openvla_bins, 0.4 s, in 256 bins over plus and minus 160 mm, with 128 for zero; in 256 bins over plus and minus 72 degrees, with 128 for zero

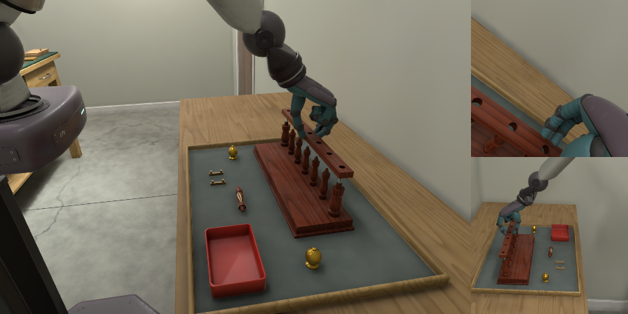R 163 -55 654, 2 88 48, 98 -10 14, 20, tips 16 31 124, 23 66 125, 6 66 125, -10 43 56, -22 42 51. Base. Camera 1265, -2 -88 -48

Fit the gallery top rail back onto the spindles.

127 136 131 128 127 128 15 128 128 128 128 128 128 128 128 128 128 128 128 128 128 128 128 128 128
